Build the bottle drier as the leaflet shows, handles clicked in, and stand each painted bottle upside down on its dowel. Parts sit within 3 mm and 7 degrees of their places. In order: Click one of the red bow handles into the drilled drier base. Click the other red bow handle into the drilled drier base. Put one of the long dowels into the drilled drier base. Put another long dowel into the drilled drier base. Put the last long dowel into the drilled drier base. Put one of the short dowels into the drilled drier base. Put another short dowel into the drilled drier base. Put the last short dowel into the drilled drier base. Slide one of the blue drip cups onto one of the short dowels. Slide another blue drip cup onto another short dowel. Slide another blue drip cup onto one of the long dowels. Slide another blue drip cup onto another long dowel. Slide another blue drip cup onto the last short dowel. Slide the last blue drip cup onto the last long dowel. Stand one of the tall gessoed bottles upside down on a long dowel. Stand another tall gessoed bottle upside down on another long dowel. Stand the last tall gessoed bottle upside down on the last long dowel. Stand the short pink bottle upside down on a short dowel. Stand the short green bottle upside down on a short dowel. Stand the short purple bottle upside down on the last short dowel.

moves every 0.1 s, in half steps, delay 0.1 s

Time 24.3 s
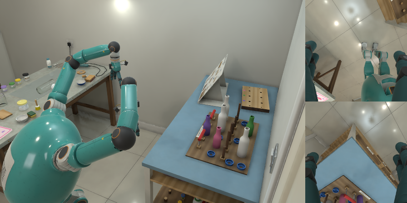C531 R470695521500600500455500589126t500425646i512574647m488574647e470658450 L440687631500600500546500411126t500575645i512426647m488426647e371656639

hold
R500494500e508506503 L498494499e504504505
R497480500e519510508 L498478499e509506511
R496464499501500498500e521502512 L498462499501500498500e512496511
R498452499e520494514 L500450497e513486506
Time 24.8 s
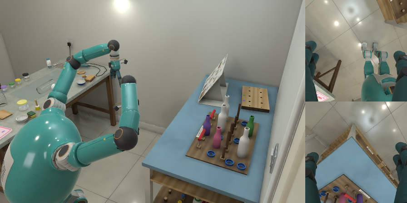C531 R470691521500600501455500589126t500425646i512574647m488574647e472659451 L440683631501600501546500411126t500575645i512426647m488426647e372657640

R497442498e515486518 L497440498501500498500e513472499
R498448499500500500500e506476512 L497448498e503462495
R498452499e501472508 L498452499e499456492
R498454499e497470508 L498454499e495454489
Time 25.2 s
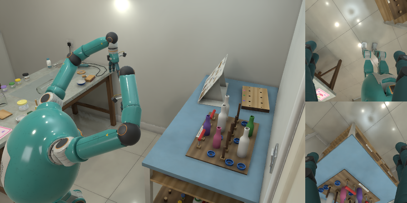C531 R469679520501600501455499589126t500425646i512574647m488574647e474655454 L439671630502600502546501411126t500575645i512426647m488426647e374651640

R500458500501500498500e495472507 L500458500e495456489
R500464500e493474507 L502462501e496458488
R502470501499500502500e486470502 L503472502e494460484
R505486503498500503500e484472499 L505490503499500502500e496470485
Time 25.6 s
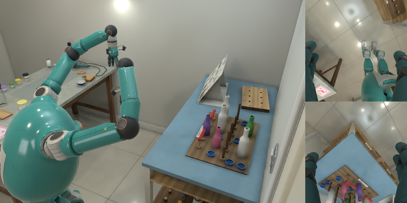C531 R469670520502600502455499589126t500425646i512574647m488574647e473649455 L439662630502600501546500411126t500575645i512426647m488426647e374641637

R507506505498500503500 L509508504498500503500
R507508505 L508510503
L503510502
hold
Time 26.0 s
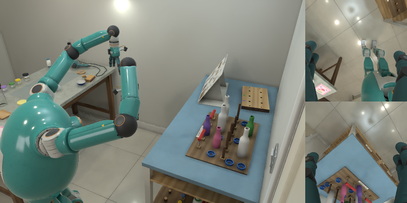C531 R471671521499600500455500589126t500425646i512574647m488574647e472646455 L440663631499600500546500411126t500575645i512426647m488426647e374638635

hold
E500519
hold
hold
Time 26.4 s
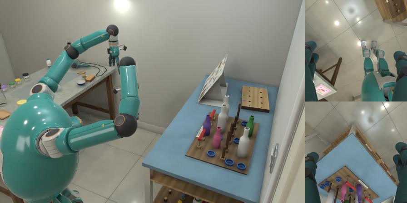C531 R470670521500600500455500589126t500425646i512574647m488574647e471646455 L440662631500600500546500411126t500575645i512426647m488426647e374638636

hold
R498498499
hold
E499502
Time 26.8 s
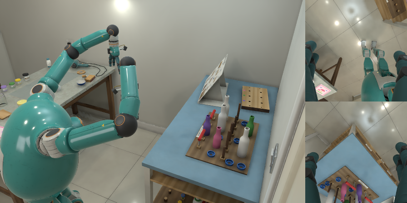C531 R470669521500600500455500589126t500425646i512574647m488574647e471646455 L440662631500600500546500411126t500575645i512426647m488426647e374638636

E490517
E478539
E469555
E471552
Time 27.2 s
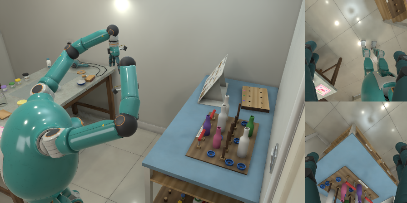C531 R470670521500600500455500589126t500425646i512574647m488574647e471646455 L440662631500600500546500411126t500575645i512426647m488426647e374638636

hold
hold
hold
hold
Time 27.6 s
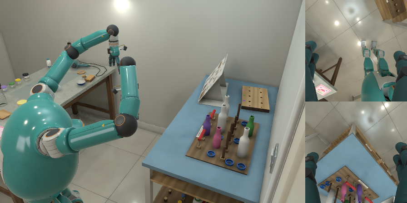C531 R470669521500600500455500589126t500425646i512574647m488574647e471646455 L440662631500600500546500411126t500575645i512426647m488426647e374638636

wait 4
R502500501501500498500
R507500504505500496500
R514502507506500492500
R521502511509500487500e497496489
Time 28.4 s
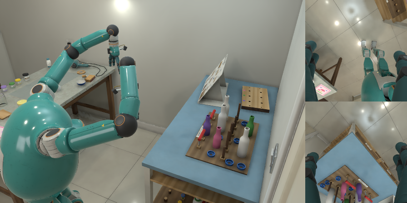C531 R471669521502600502455499589126t500425646i512574647m488574647e471646455 L440662631500600500546500411126t500575645i512426647m488426647e374638636

R526500515513500484500e494492486
R534498517515498479500e493492483
R540496518517496475500e493494478
R546492519520496470500e491494473
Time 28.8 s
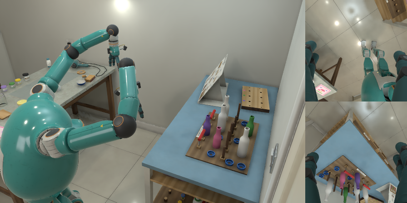C531 R477670525514598511454497589126t500425646i512574647m488574647e470645452 L440662631501600500546500411126t500575645i512426647m488426647e374638636

R553484520521494464500e491496473
R556476522521490459500e489492474
R558470523520488456500e487492469
R559460521519484449500e486494466
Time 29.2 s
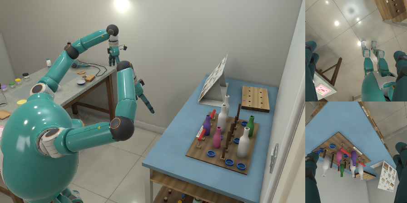C531 R489666530537589526449496586126t500425646i512574647m488574647e469644447 L440662631501600500546500411126t500575645i512426647m488426647e374638635

R555448519518480444500e486496466
R549438518518476439500e483496460
R538430517513474435500e481496459
R524422515509470430500e479496458
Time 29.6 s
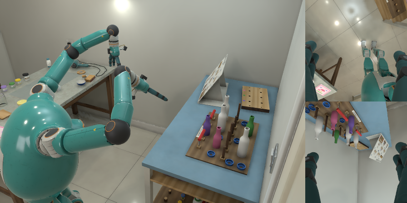C531 R502655535564563544437509577126t500425646i512574647m488574647e465643439 L440662631500600500546500411126t500575645i512426647m488426647e374638636

R508418515505466428500e476498454
R488420514501464424500e475500453
R469426513495462421500e474502455
R446436513490460419500e474508455
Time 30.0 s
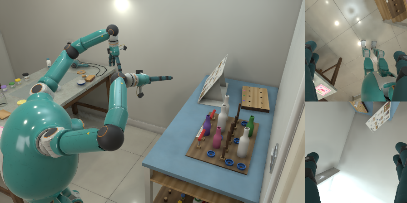C531 R504636539574522564434543562126t500425646i512574647m488574647e460642430 L440662631500600500546500411126t500575645i512426647m488426647e374637635

R424448513485458416500e470506453
R404468512481458414500e471510456
R389482506477456414500e466508456
R384518503471456416500e469514459
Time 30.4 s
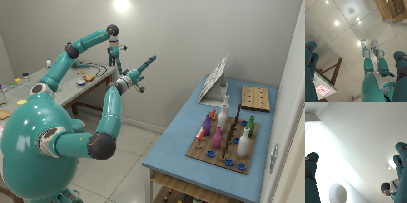C531 R487623542553488584460584537126t500425646i512574647m488574647e454643420 L440661631501600500546500411126t500575645i512426647m488426647e374637635

R383530501472456418500e472514463
R392544501473458425500e480512474
R410550501473462434500
R433552504474466442500
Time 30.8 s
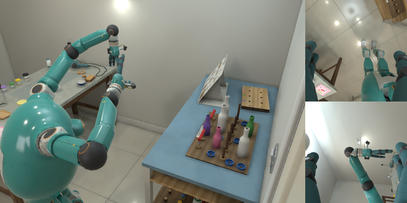C531 R464628543519485597505599514126t500425646i512574647m488574647e448646412 L440662631500600500546500411126t500575645i512426647m488426647e374638635

R458552508472472450500e506500505
R481552511471478456500e512494513
R500554509469482459500e518498518
R513556505468488461500e518498518
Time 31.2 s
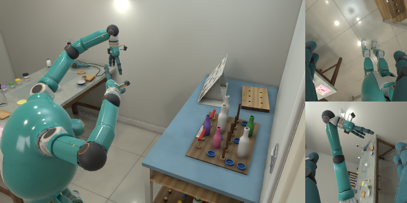C531 R450642544491507599548588498126t500425646i512574647m488574647e449646412 L440662631500600500546500411126t500575645i512426647m488426647e374638636

R529560501467494463500e518500518
R539556498466498465500e518500518
R550558494467504467500e516500517
R559548490470508467500e512498515
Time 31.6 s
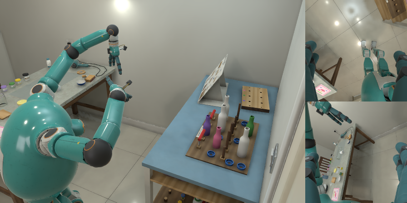C531 R456656544491534594571568482126t500425646i512574647m488574647e453646416 L440662631500600500546500411126t500575645i512426647m488426647e374638636

R564544485469510468500e512498515
R569538484470514471500e514500516
R572532483473516473500e512500515
R571522480477516475500e510500512
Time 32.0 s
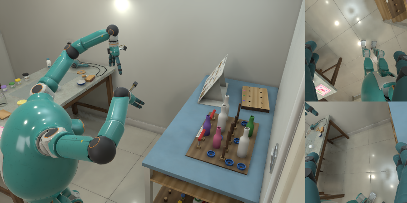C531 R470666541509555583582543463126t500425646i512574647m488574647e456646420 L440662631500600500546500411126t500575645i512426647m488426647e374638636

R567516478479518476500e510500512
R565510479482518477500e510502512
R560508479486518479500e507502508
R555506481487518482500e509504509
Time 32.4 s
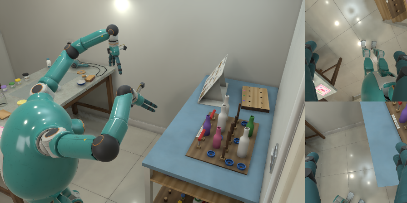C531 R486670536529563572583521448126t500425646i512574647m488574647e458646422 L440662631501600500546500411126t500575645i512426647m488426647e374637635

R548498482488516485500e507500508
R540500483488514487500e508504506
R532496485492512489500
R526500489496510491500
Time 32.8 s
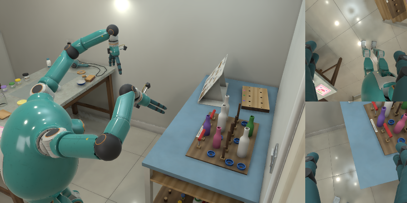C531 R496671532543565562578507438126t500425646i512574647m488574647e459647424 L440662631500600500546500411126t500575645i512426647m488426647e374638635

R518496491497506492500
R510498494497504496500
hold
R502500501
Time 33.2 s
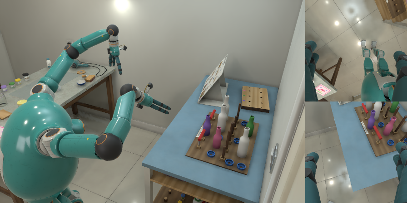C531 R502670530551564557574500433126t500425646i512574647m488574647e460647425 L440662631500600500546500411126t500575645i512426647m488426647e374638636

hold
R500502500
hold
hold
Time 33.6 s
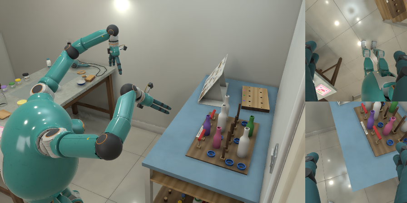C531 R502670530552564557574500433126t500425646i512574647m488574647e460647425 L440662631500600500546500411126t500575645i512426647m488426647e374638636

B500501499
B501503498
B501504497
B501505496
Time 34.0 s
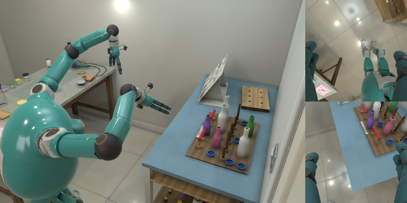C531 R502670530552564556574500432126t500425646i512574647m488574647e459647425 L440662631500600500545500411126t500575645i512426647m488426647e374638636

B502507495
B502508494
B502509493
B502510492
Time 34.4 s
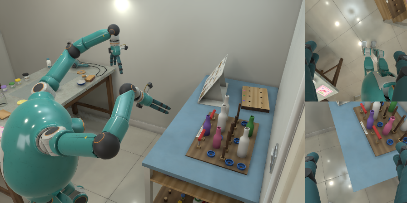C531 R501670531553564556572500431126t500425646i512574647m488574647e457647426 L441662633500600500544500410126t500575645i512426647m488426647e375638639

B503511491
B503512491
B503513490
B504515489
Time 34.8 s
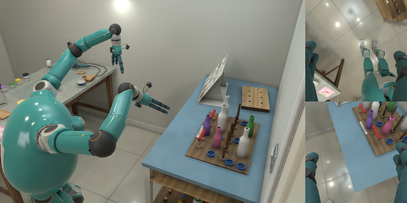C531 R500670531554564554571500429126t500425646i512574647m488574647e454647429 L443662635500600500542500409126t500575645i512426647m488426647e377638643

B504516488
B504517487
B505518486
B505519485
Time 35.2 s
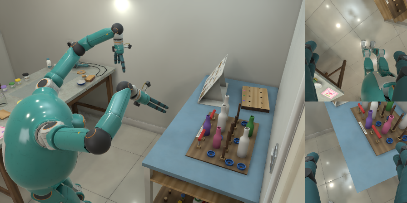C531 R499670534556564552568500426126t500425646i512574647m488574647e449647432 L446662640500600500538500407126t500575645i512426647m488426647e381638649

B505520484
B505521483
B506523483
B506524482
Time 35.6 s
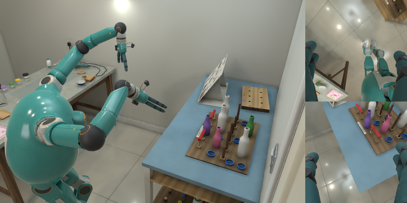C531 R498670536559564549564500423126t500425646i512574647m488574647e443647437 L451662644500600500533500406126t500575645i512426647m488426647e385638657

B506524481
B507525480
B507526480
B507528479
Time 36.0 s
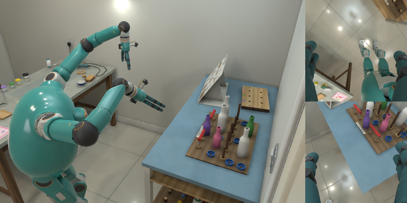C531 R497670539562564546559500419126t500425646i512574647m488574647e436647443 L456662650500600500527500404126t500575645i512426647m488426647e391638666

B507528478
B508529477
B508530477
B508531477
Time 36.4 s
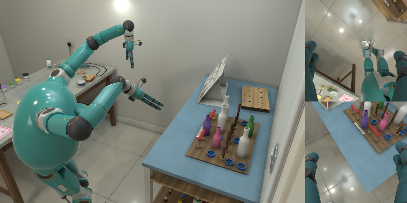C531 R495670542565564541554500416126t500425646i512574647m488574647e429647451 L462662656501600500521500402126t500575645i512426647m488426647e399638677

B508532476
B509532475
B509533474
B509534474
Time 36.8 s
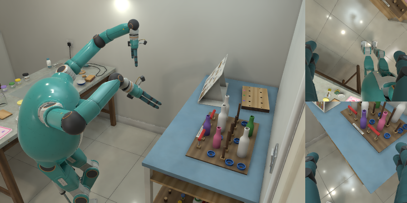C531 R494670546568564536547500412126t500425646i512574647m488574647e421647460 L470662663501600500513500401126t500575645i512426647m488426647e408638687

B509534473
B509535473
B509536472
B510536472
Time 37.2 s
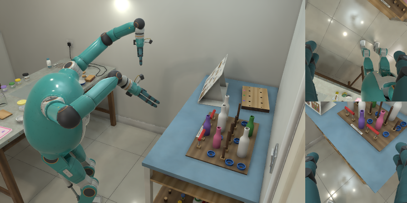C531 R493670551570564531540500408126t500425646i512574647m488574647e413647471 L478662668501600500505500400126t500575645i512426647m488426647e419638698

B510536472
B510537471
B510538470
B510538470
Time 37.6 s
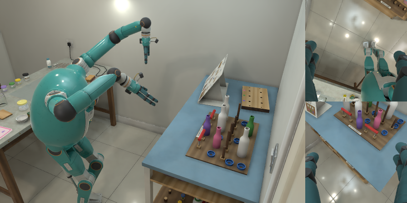C531 R493670555572564525533500405126t500425646i512574647m488574647e406647483 L487662673500600500497500400126t500575645i512426647m488426647e431638709

B510539470
B511539470
B511539470
B511539470
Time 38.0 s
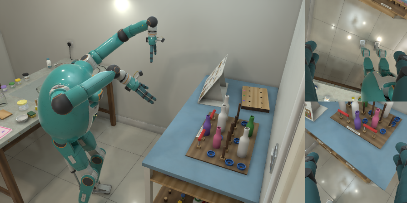C531 R493670560575564517522500403126t500425646i512574647m488574647e399647496 L499662679501600500487500401126t500575645i512426647m488426647e446638719

B510540469
B510540469
B511540469
B511541469
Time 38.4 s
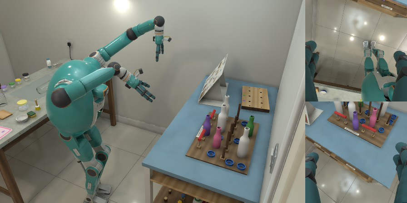C531 R493670566576564510513500401126t500425646i512574647m488574647e394647510 L511662683501600500478500403126t500575645i512426647m488426647e461638728

B511541468
B511541468
B511541468
B511540469
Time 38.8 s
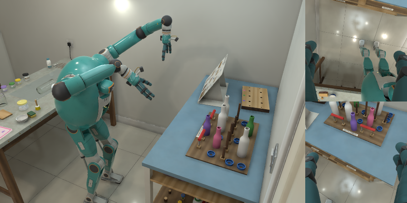C531 R494670570577564504505500400126t500425646i512574647m488574647e390647526 L522662686500600500469500405126t500575645i512426647m488426647e478638735

B511540469
B511541468
B511541468
B511540469
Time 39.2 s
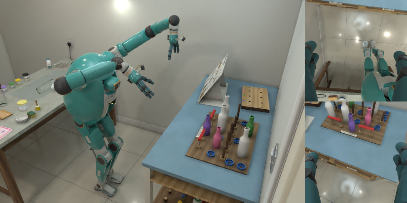C531 R495670576577564495493500400126t500425646i512574647m488574647e387647541 L536662687501600500459500409126t500575645i512426647m488426647e496638741

B511540469
B511540469
B511540469
B511539469
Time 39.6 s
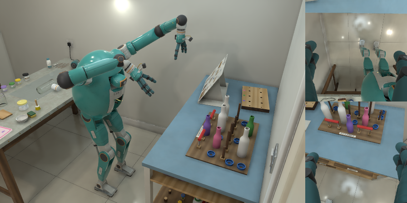C531 R497670581576564488484500401126t500425646i512574647m488574647e386647556 L548662688501600500451500413126t500575645i512426647m488426647e513638745

B510539470
B510539471
B510539470
B510538470
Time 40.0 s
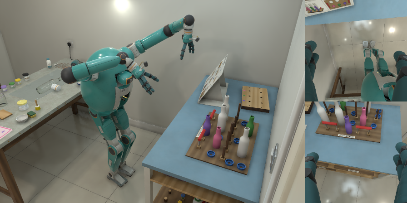C531 R499670585574564481475500403126t500425646i512574647m488574647e387647571 L560662687501600500443500418126t500575645i512426647m488426647e531638748

B510537471
B510536472
B510536472
B510536472
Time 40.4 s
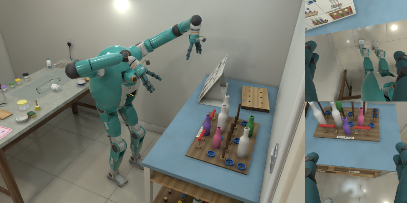C531 R502670589572564474466500406126t500425646i512574647m488574647e388647586 L571662685500600500436500423126t500575645i512426647m488426647e548638748

B509535472
B509534473
B509534474
B509533475
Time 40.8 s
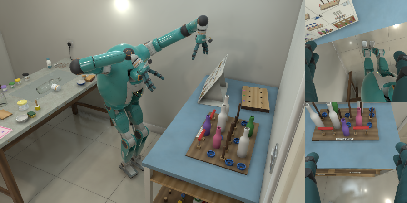C531 R504670593570564468459500409126t500425646i512574647m488574647e391647599 L582662683500600500429500429126t500575645i512426647m488426647e564638747

B508533475
B508532475
B508531476
B508530477
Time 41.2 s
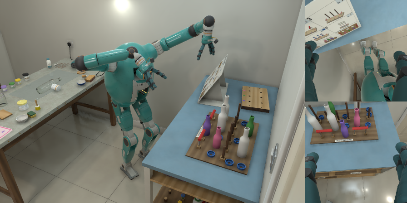C531 R507670596567564463452500412126t500425646i512574647m488574647e395647611 L591662680500600500424500435126t500575645i512426647m488426647e578638745

B508529478
B508528478
B507527479
B507527479
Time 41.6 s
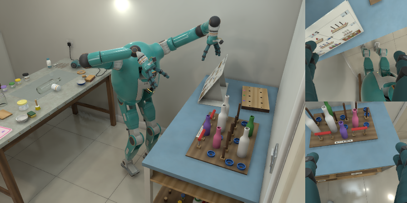C531 R510670599564564459446500416126t500425646i512574647m488574647e399647621 L599662676500600500420500440126t500575645i512426647m488426647e591638743

B506526480
B506524481
B506523482
B506523483
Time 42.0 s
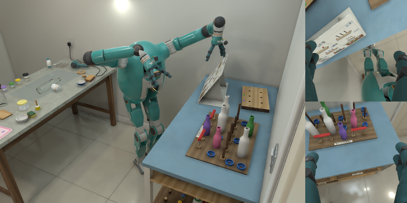C531 R512670601562564455441500419126t500425646i512574647m488574647e403647630 L606662673500600500416500445126t500575645i512426647m488426647e602638740

B506522483
B505521484
B505519485
B505518486
